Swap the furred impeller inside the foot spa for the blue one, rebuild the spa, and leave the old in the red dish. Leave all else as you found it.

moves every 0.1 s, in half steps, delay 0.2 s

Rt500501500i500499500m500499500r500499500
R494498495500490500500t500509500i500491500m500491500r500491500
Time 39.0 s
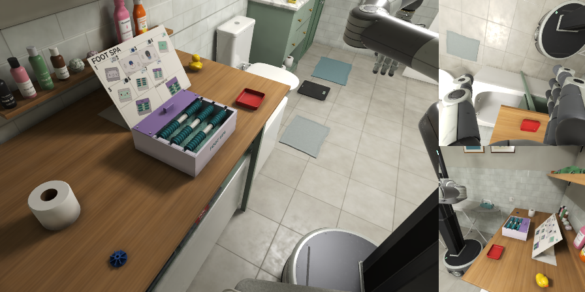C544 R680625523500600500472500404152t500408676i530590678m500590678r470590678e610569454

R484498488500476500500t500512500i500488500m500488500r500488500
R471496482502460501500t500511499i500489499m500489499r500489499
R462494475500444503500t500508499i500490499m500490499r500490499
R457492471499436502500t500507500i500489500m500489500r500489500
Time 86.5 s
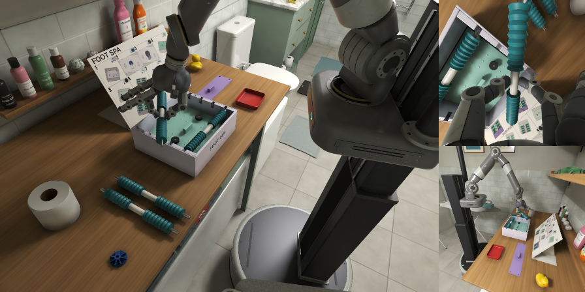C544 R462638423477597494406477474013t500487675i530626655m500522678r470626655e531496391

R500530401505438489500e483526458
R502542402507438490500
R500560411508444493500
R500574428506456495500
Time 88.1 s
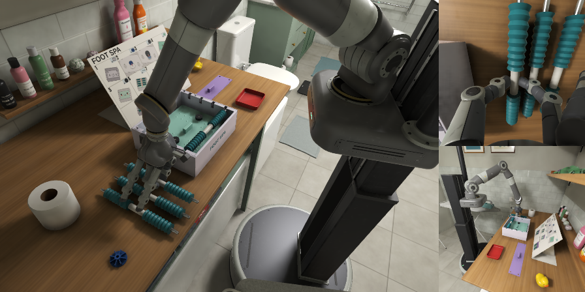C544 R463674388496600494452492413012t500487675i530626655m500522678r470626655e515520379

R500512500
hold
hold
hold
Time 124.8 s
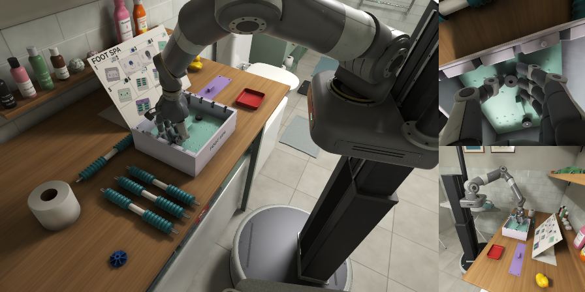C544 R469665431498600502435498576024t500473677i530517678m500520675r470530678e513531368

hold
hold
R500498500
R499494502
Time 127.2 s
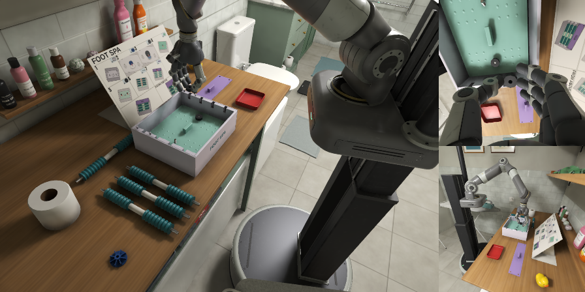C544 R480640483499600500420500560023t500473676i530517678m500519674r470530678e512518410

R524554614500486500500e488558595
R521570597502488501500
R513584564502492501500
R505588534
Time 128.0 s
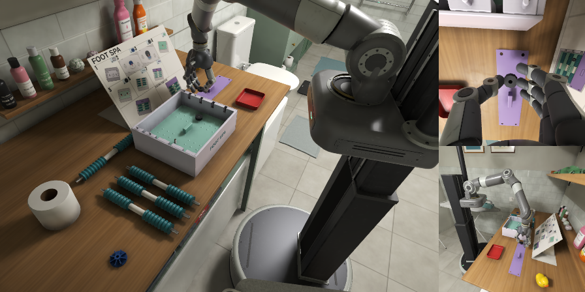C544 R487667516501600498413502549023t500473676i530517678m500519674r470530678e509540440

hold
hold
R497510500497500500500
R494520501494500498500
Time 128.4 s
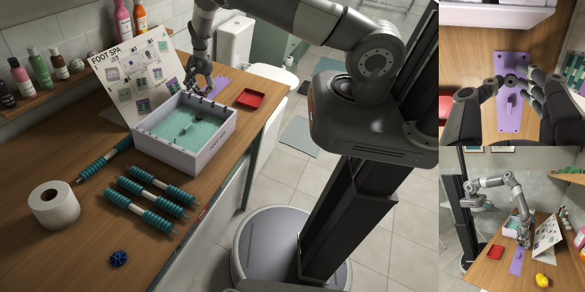C544 R487671516500600499413501549023t500473676i530517678m500519674r470530678e508543440

R497524500
R500522500
R500512500
hold
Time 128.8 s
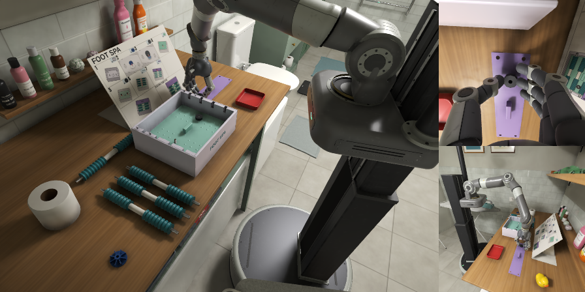C544 R486676516501600496413503549023t500473676i530517678m500519674r470530678e508548443

hold
hold
Rt500493500i500505499m500504499r500496501
Rt500490500
Rt500490499m500504499r500496501
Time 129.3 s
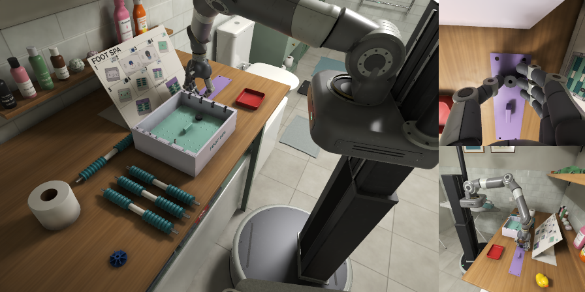C544 R486676516501600496413503549024t500473676i530517678m500519674r470530678e508548443

Rt500495499i500506500m500505499r500495501
Rt500502500i500507500m500507500
Ri500507501m500507501r500495501
Rt500504500i500506500m500507501r500495500
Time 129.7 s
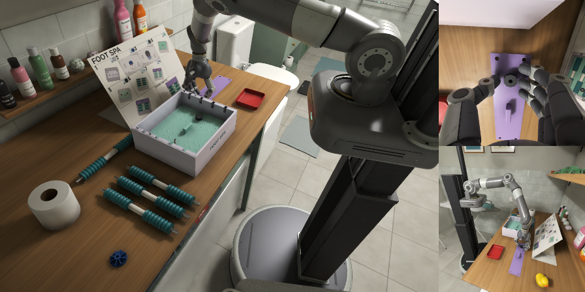C544 R486676516501600497413502549037t500464676i530523677m500524673r470526679e508548443

Rt500503500m500505501r500495500
Rr500496500
Ri500501500r500497500
hold
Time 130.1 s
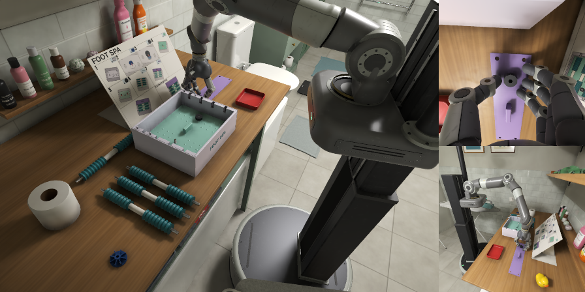C544 R486676516501600497413502549041t500467676i530529678m500531674r470521679e508548443

hold
R500472500r500498500
R501440498r500498500
R500408490500498500500m500500501r500498500e507438473
R501394478500494500500m500498501e509426460
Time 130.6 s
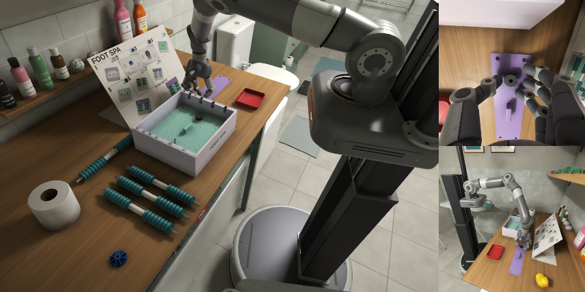C544 R486672516501600497413502549041t500468676i530530678m500532674r470518679e508543441

R501396451500490500500t500501500m500498501e514414443
R504410424502486501500m500498501e519410427
R504432399503480502500m500499501e522414415
R505452385503478502500m500500502e528422411
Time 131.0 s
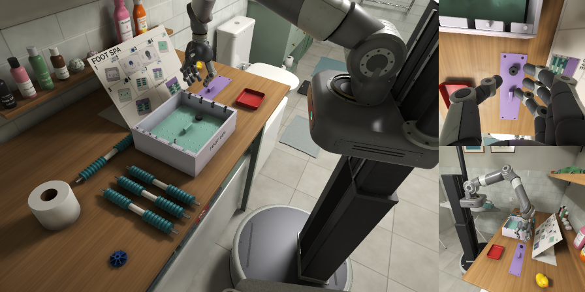C544 R487653511500600497411501545040t500469676i530530678m500532675r470516679e510529433

R505474378502476501500e531434414
R505492378502476501500m500501502e531446421
R505508388502478504500m500501501e526460434
R504520406500480503500
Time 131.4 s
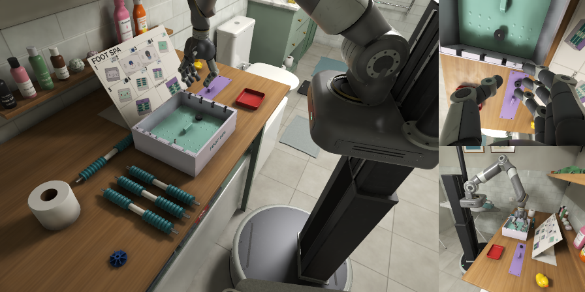C544 R488641483497600500404497528039t500469676i530530678m500531677r470516679e519508410

R502530442500488500500
R500534476500496500500
R500522493
R501506498
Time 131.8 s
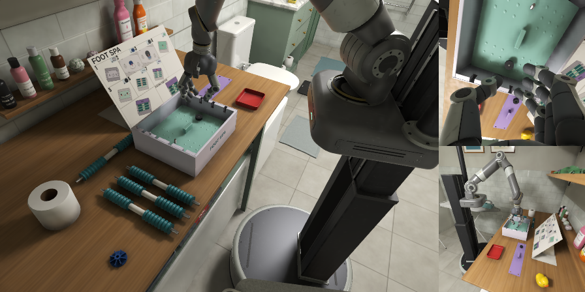C544 R488645466495600501402495517040t500469676i530530678m500532678r470516679e521505403

hold
hold
R499524502500498500500
R499550502
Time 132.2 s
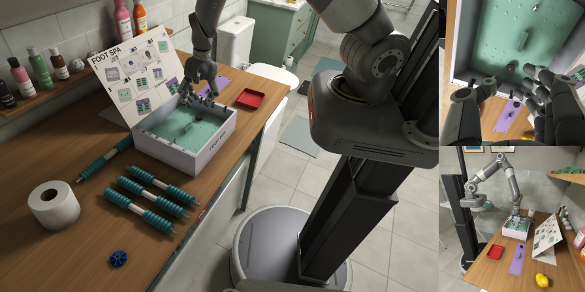C544 R489648465495600501401495516040t500469676i530530678m500532678r470516679e520506404

R499562502
R499560502e474538518
R503548500e479532515
R501534498e488522513
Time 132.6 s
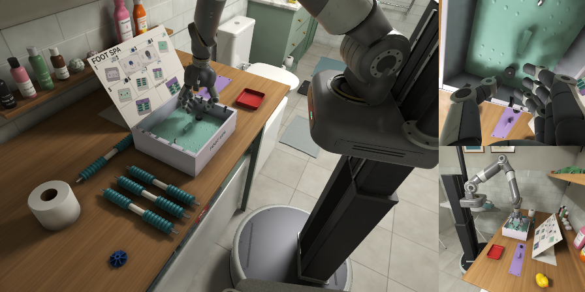C544 R488657466495600501401495515040t500469676i530530678m500532678r470516679e516511407

R500518500
hold
hold
hold
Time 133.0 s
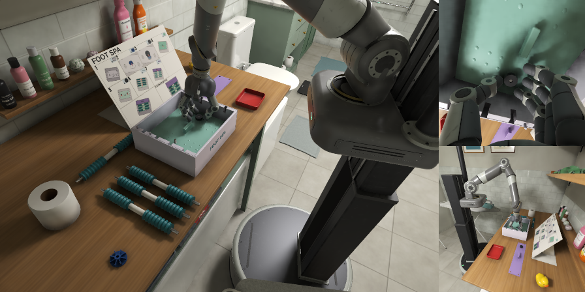C544 R488665466495600501401495515040t500469676i530530678m500532678r470516679e512517410

hold
R495500514
R487500525
R484500528
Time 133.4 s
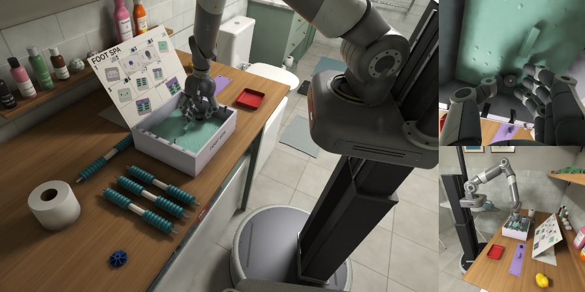C544 R488665466495600501401495515040t500469676i530530678m500532678r470516679e512517410

R482500524
R477500518t500504499
R473500513t500507499
R473500503t500508498
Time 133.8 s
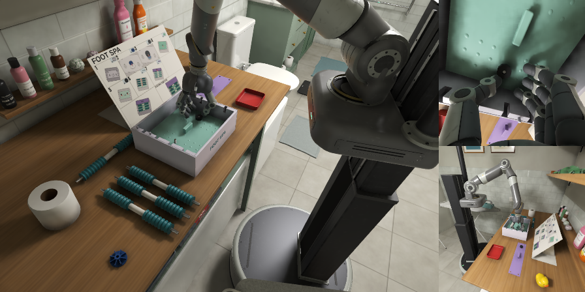C544 R484665472495600501401495515042t500467676i530530678m500532678r470516679e511520413

R472500494t500508498
R472500487
R480502480t500502500
R485500479t500497501
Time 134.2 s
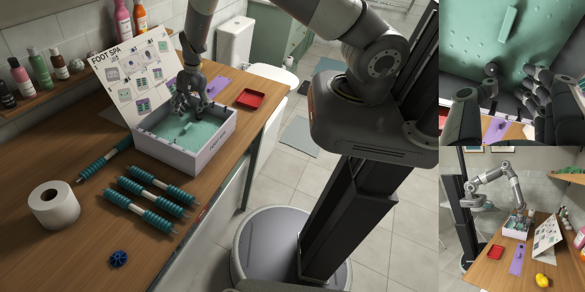C544 R479665472495600501401495515035t500474675i530530678m500532678r470516679e510522412

R491500479t500495501
R498500476t500490502e500500480
R502500474t500485503
R508500476t500482503
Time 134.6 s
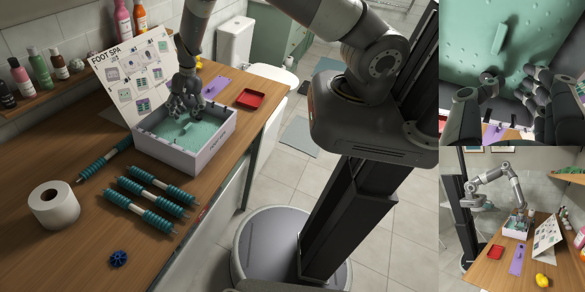C544 R476665467495600501401495515035t500474675i530530678m500532678r470516679e509522407

R516502477t500481503
R525502483t500482502
R531502491t500485502
R534502500t500493501
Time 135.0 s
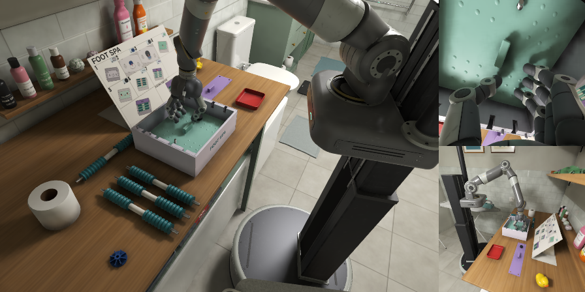C544 R477665461494600501401494515045t500464677i530530678m500532678r470516679e510520404

R528500506t500507500
R522500511t500514498
R520500517
R513500519
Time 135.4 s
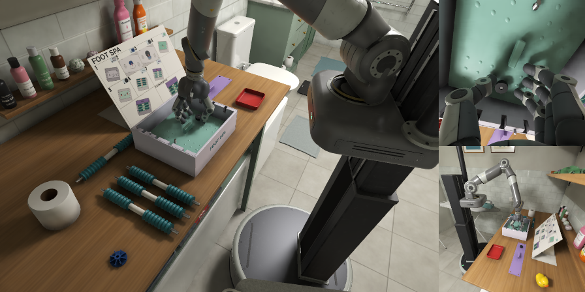C544 R484665462495600501401494516048t500461677i530530678m500532678r470516679e512518407

R507498525t500509498
R502498528t500512497
R499498529500500500500t500515496e495510511
R492498529t500517495
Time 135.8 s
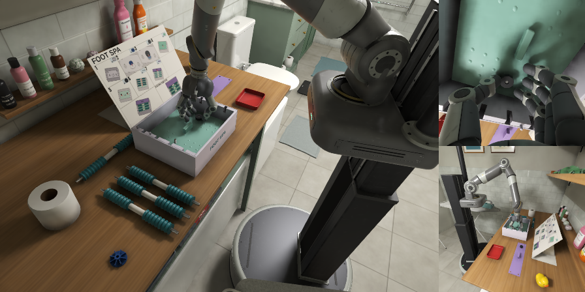C544 R487665466495600501401495516043t500466676i530530678m500532678r470516679e512518410

R482500524t500517495
R474500518t500514496
R470500510t500508498
R472502502t500496502
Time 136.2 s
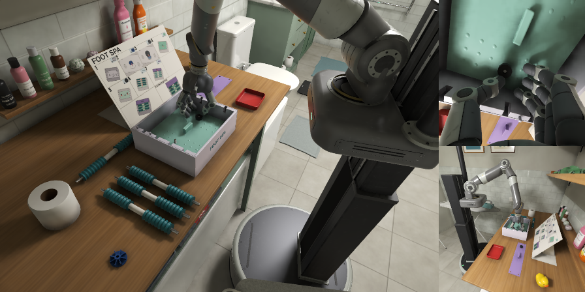C544 R485665472495600501401495516033t500476674i530530678m500532678r470516679e511519412

R474500496t500488504
R475498490
R479500485
R485500479t500492501
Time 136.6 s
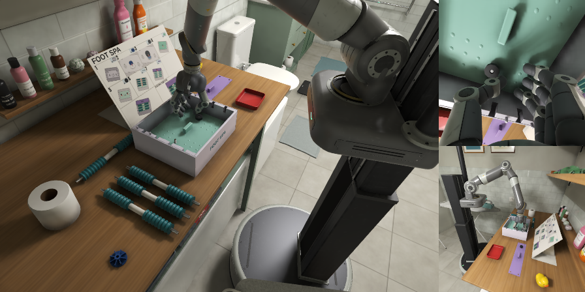C544 R479665472495600501401495516034t500475675i530530678m500532678r470516679e509522412

R492502474t500489501
R498502472t500486501
R504502471t500485501
R511502471t500484502
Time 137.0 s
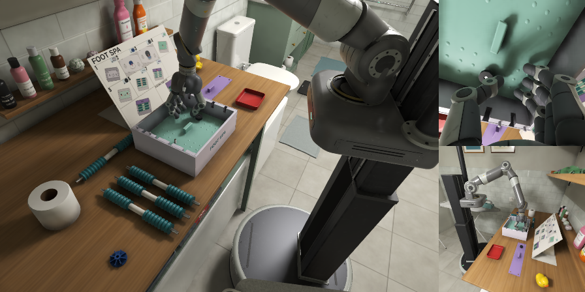C544 R475665467495600501401495515038t500471675i530530678m500532678r470516679e509522407

R519504474t500484503
R527504483t500488503
R531502491t500492503e505490494
R533502499t500499502
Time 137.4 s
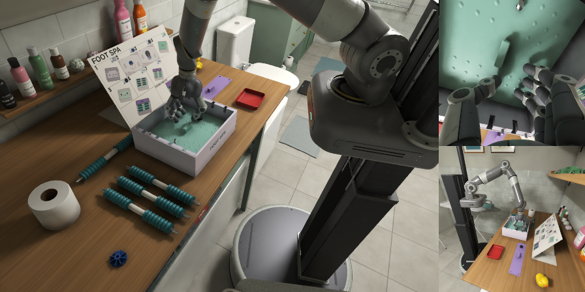C544 R477665462494600501401494516044t500465676i530530678m500532678r470516679e510521405

R528500506t500509501
R523498512t500514498
R520500517t500518496
R514500522t500516495
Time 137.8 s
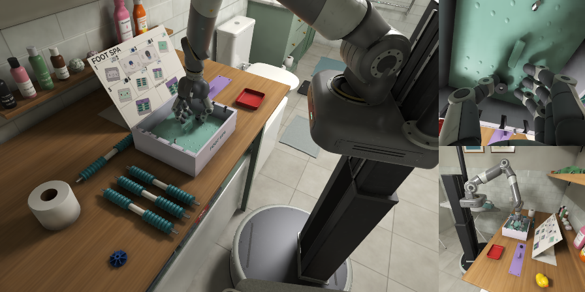C544 R484665462495600501401495516044t500465678i530530678m500532678r470516679e512518406

R508498530
R500498534t500511495
R492498534t500509496
R485498531t500507496
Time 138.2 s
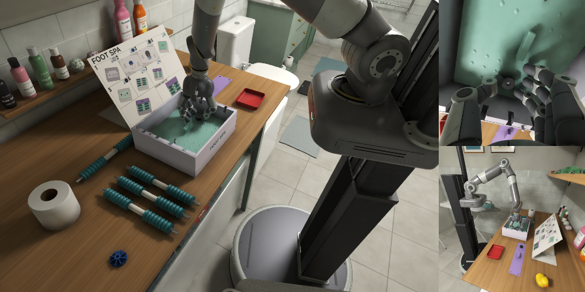C544 R487665466495600500401495516039t500470676i530530678m500532678r470516679e512518410

R480498525
R475500517t500505497
R473500510t500502499
R470500503t500498502
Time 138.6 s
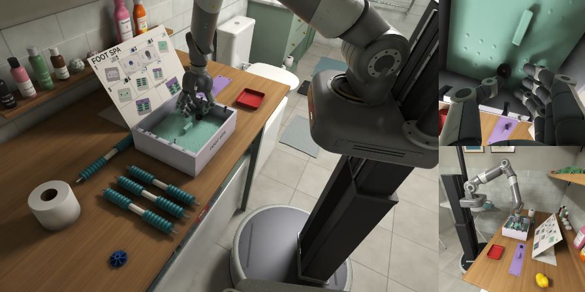C544 R485665472495600501401495516037t500472674i530530678m500532678r470516679e511519413

R471502496t500495503
R475502487t500495503
R480500480t500494503e495508479
R484500474t500493503e498504476
